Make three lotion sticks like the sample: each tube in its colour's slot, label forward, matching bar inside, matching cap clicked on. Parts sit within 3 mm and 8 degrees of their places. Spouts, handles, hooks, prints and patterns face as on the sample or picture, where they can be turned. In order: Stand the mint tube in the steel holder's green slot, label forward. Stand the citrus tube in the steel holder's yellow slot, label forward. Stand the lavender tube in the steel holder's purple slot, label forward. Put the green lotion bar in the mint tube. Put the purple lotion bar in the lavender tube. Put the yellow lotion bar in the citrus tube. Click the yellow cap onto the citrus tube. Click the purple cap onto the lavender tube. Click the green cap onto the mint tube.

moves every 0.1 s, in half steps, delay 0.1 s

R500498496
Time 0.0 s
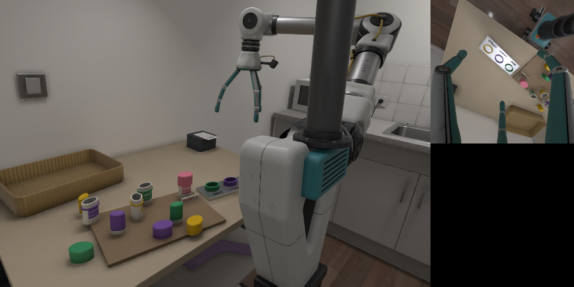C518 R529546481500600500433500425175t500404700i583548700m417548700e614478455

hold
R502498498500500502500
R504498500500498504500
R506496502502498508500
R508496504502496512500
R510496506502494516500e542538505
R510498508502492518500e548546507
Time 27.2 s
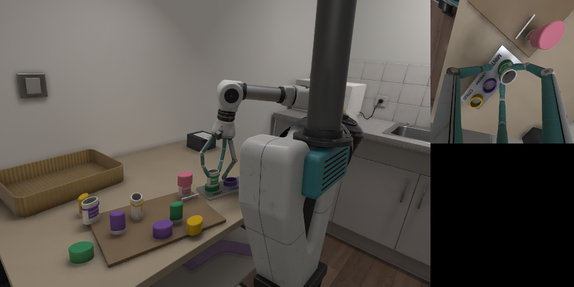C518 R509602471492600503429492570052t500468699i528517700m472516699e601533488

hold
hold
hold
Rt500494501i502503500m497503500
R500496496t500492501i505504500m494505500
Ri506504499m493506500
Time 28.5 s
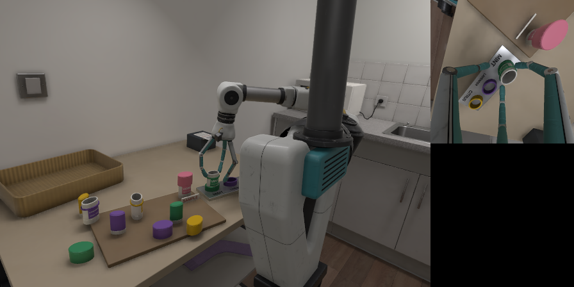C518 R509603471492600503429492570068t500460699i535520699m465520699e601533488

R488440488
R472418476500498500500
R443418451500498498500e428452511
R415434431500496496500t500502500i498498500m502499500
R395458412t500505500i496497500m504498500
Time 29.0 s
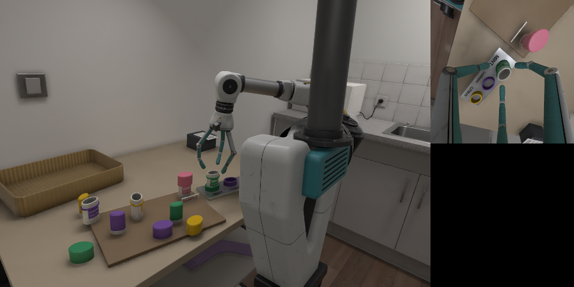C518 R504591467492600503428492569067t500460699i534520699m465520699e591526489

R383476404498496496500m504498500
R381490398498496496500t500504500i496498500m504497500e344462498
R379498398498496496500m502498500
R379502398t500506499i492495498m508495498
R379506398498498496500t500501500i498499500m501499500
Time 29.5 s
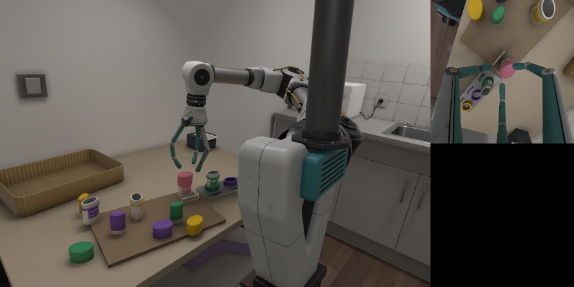C518 R481588449496600502426496568055t500466699i529517699m470517699e559518489

R379510398498496496500t500505499i494497499m506497499e349492462
R379514400t500498501i503502501m497502501e353496452
R387524404498496498500e365502448
R401532415498496498500e383508448
R427536437e415516461
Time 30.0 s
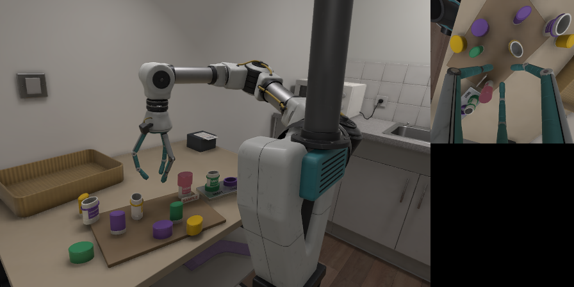C518 R458591430499600501425499566052t500467699i527516699m472516699e529517479

R455534459500498498500
R476524478
hold
hold
R500500498
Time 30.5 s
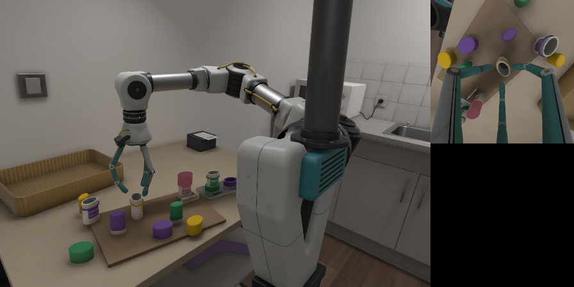C518 R450596424500600501424500565053t500467700i528516699m471517699e522519475

hold
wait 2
R500512498
R500526498
R500542498
R500550496
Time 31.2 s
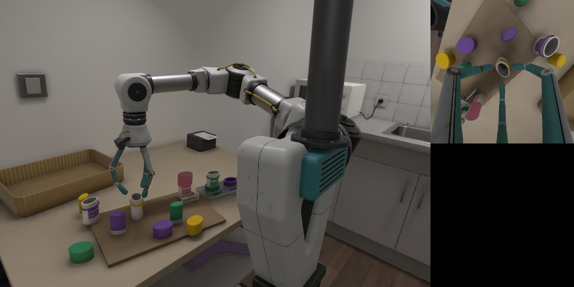C518 R450599424500600501424500565053t500467700i528516699m471517699e522521476

R500548496
R500542496t500503500i498499500m502499500
R502530498t500505500i496498500m507496500
R502520496t500505500m509495500
R500510496500500502500t500505500i496498500m504498500
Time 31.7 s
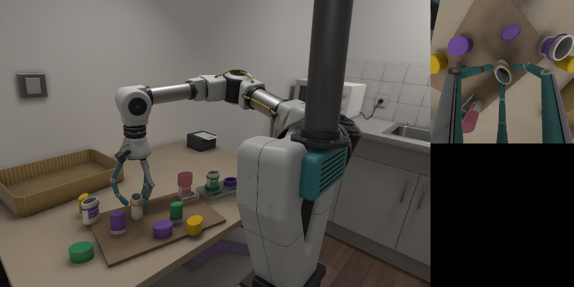C518 R450607424500600500424500565045t500471700i525515699m475514699e521525476

Rt500505500i496498500m503498500
Rt500504500i496497500
Rt500503499i496498499m505497499
Rt500507498i492495498m510495498
Rt500511497i487492496m514492496
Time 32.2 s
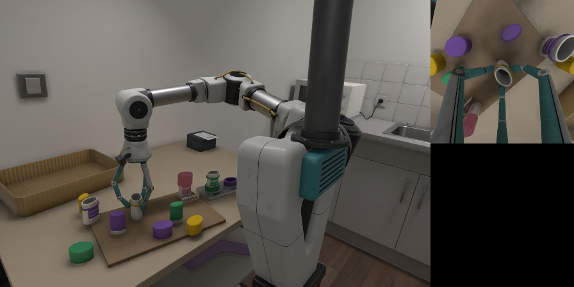C518 R450608424499600500424499565035t500476699i521513699m480511699e521525477

Ri487492496
Rt500505499i490494497m508496498
R500496498i492495498m507497498
R500486498500504500500t500504499
R502468498500512500500m506497498
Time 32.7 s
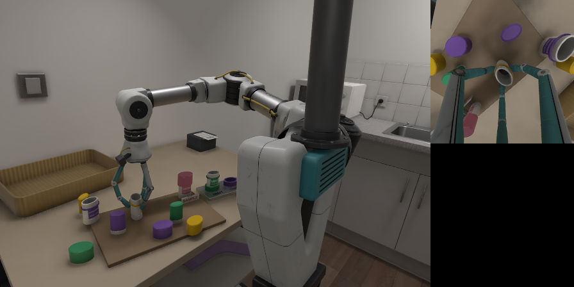C518 R450608424500600500424499565033t500478699i522512699m482511699e521525477

R504436500500522500500i491495497
R508406504500528500500e518450498
R520384512500534500500
R536374527502536500500t500505498m508497497
R561386545502536500500i491494497
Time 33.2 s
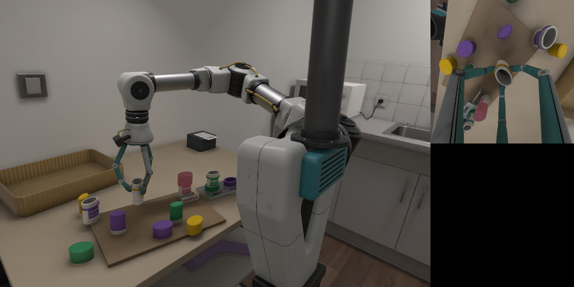C518 R453591426499600500437499578033t500477699i521512699m481510699e526516477

R583408563500536500500
R601442579500536498500m508497498e621480544
R611468588500538498500i490495497e635494546
R617486592500538498500
R619494592500538500500
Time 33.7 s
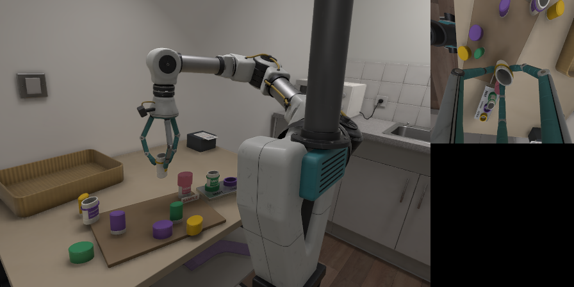C518 R473579443499600501461499592033t500477698i521512699m481511699e549511485

R619496592502536500500
R619498592502536500500e650526520
R619498592502536498500e650530512
R619498592502536498500e648536504
R617498592502538498500e644540496
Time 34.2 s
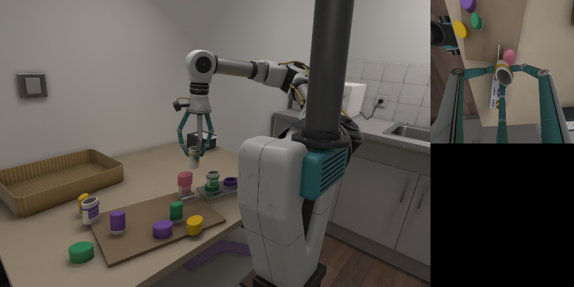C518 R494579460499600501482499598033t500477698i521512699m481511699e578517489

R617500594500538498500e642544488
R617502592500538498500e638544480
R619506594502536500500
R619512592502536500500
R617520592502536500500
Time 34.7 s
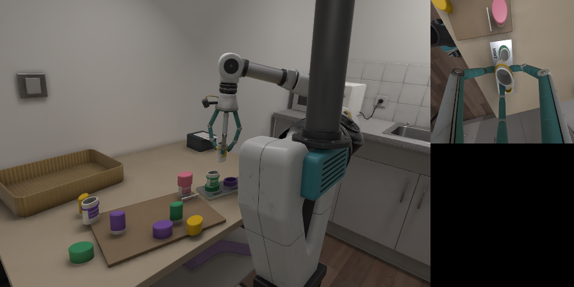C518 R517581479499600501508499600033t500477698i521512699m481511699e605526485

R615532590502538498500
R609544586502538498500
R595562571502538498500t500505500i489494497
R575574557502536500500
R549570537502532500500
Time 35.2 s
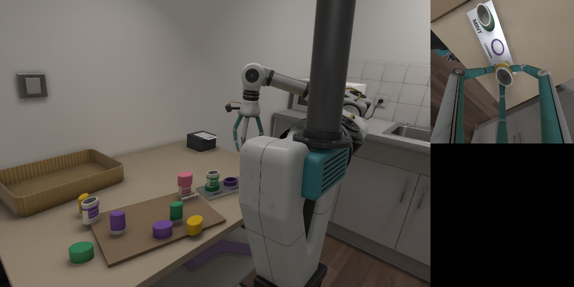C518 R538590496500600502532498595033t500477699i521512699m481511699e623537478

R528558520502526500500
R512534506502518500500
hold
hold
hold
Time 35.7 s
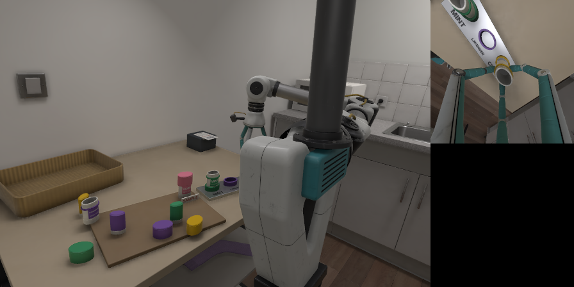C518 R541598499500600503544498590033t500477699i521512699m481511699e626539476

R500498498
hold
R500498498
R500506498
R500514498498500502500t501506498i488493496
R500522498
R500526498m509497498
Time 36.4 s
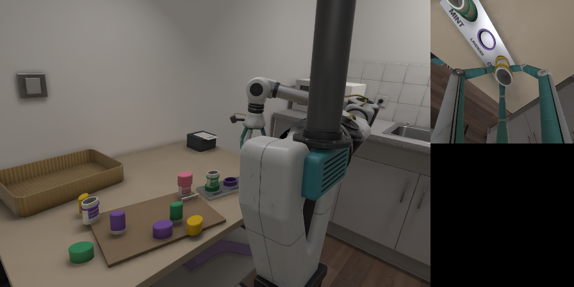C518 R541600499499600502544499590033t500478699i521512699m481511699e627540475

R500526496t501507498i486492495m511496497
R500524496t501508498i485492495m512495497
R500524496t501508498i485491495
R500524496t501508498i486492495
R500524496t501508498
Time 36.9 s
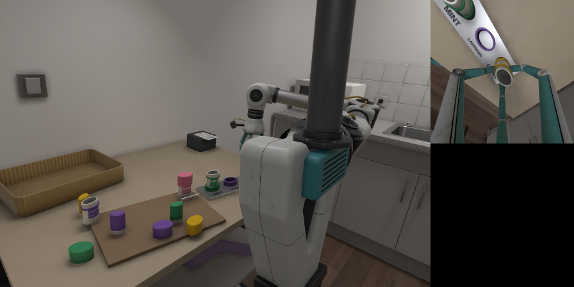C518 R541606499499600502544499590032t500478699i521512699m482510699e627541475

R500520498
hold
hold
hold
hold
Rt500504499i493496498m506498498
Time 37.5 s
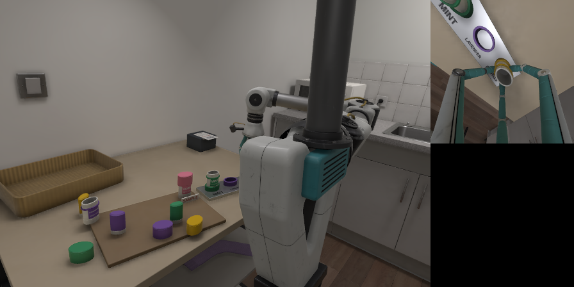C518 R541608499499600502544499590033t500478699i521512699m482511699e628541475

R500496496t500501500i500500501m500500501
Rt500499500i501500500m499500500
Rt500498500i501501500m499501500
Rt500497500i501501500m498501500
Rt500497500i502501500m498502500
Rt500493500i506504500m492505500
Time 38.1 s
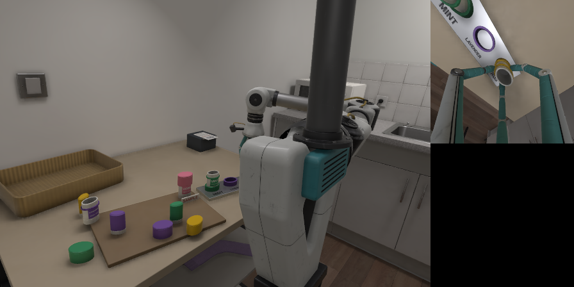C518 R541608499499600502544499590039t500474699i524514699m479512699e628541475

Rt500493500i505503500
hold
R500496498m498501500
R500484498
R500468498500502500500
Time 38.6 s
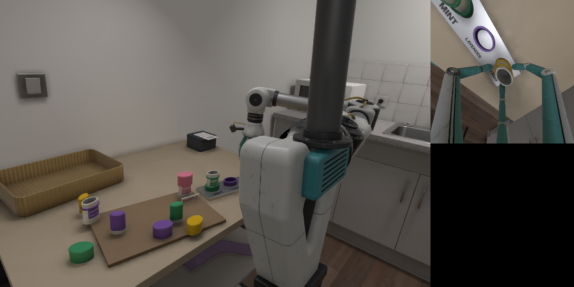C518 R541607499499600502544499590053t500467699i529517699m472516699e628541475

R498440496
R490416490500506500500
R462408471500508500500
R433416451500510500500
R405436433500512500500
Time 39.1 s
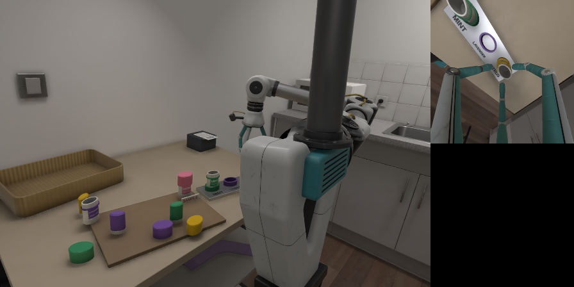C518 R537594496499600502547499588053t500467699i529517699m472516699e623538478

R389454422500514500500
R381468416500514500500
R379480412500514500500e389438536
R377486410500512500500e386434532
R379490412500514500500e384438526
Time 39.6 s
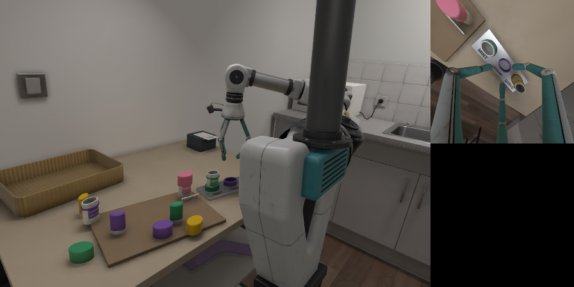C518 R514588481499600502555499583053t500467699i529517699m472516699e602527487

R379492412498514500500e374448520
R379496412498514502500
R377498412498514502500
R377498412500514502500
R377498412500514502500
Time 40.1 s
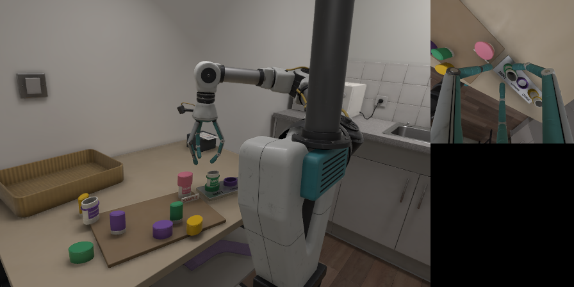C518 R488587463500600501564499577053t500467699i529517699m472516699e575518490

R379498412500512500500e364474486
R377498412498512500500e360478476
R377498412500512502500e364478468
R379500412500514502500e367482460
R377500412500514502500
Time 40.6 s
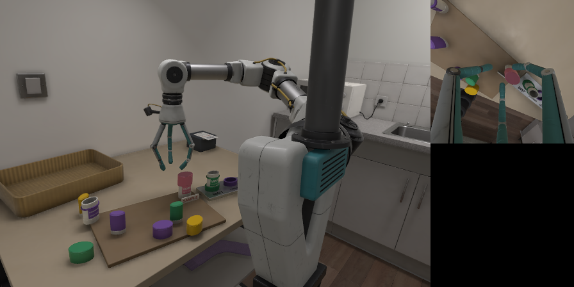C518 R466587448500600501569499572053t500467699i529517699m472516699e546513484

R379500412500514502500
R377500412500514502500
R377502412500514502500
R377504410498514502500
R379510410498514502500
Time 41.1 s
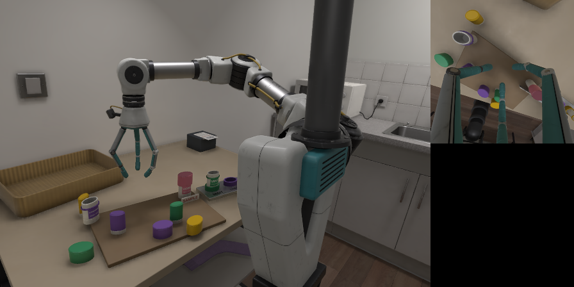C518 R440588429500600500577499564053t500467699i529517699m472516699e520512472

R381516414500512502500e391514416
R389524420500514502500e399520415
R403532429500512502500e411522421
R429534447500512502500e435526441
R456534465500510502500
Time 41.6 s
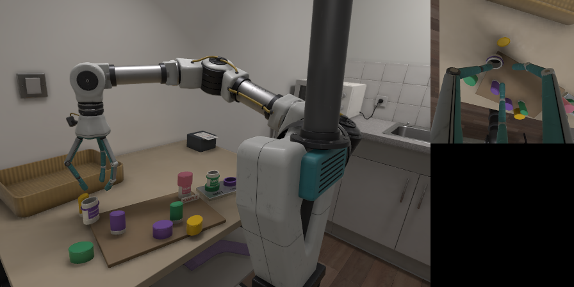C518 R420594416501600500582500557053t500467699i529517699m472516699e501516456

hold
R492512492
hold
hold
hold
hold
